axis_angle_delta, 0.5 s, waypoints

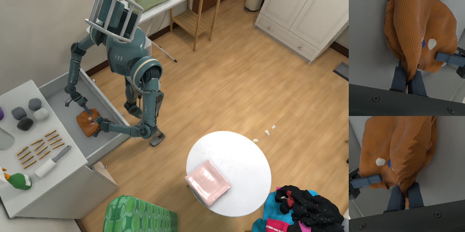R 405 -91 823, -4 71 -70, 4 -70 -71, 7. L 389 24 822, 5 -71 -70, 5 -70 71, 6. Base. Camera 435 843 2134, -33 -34 -88, -75 66 2

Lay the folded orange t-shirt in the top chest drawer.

right position: -1.5 -0.1 -1.3; rotation: -0.19 -0.51 0.84 3.9; gripper: 0.5
left position: -1.5 0.0 -1.2; rotation: 0.26 -0.55 -0.79 3.4; gripper: 0.4
base: 0.0 0.0 0.0
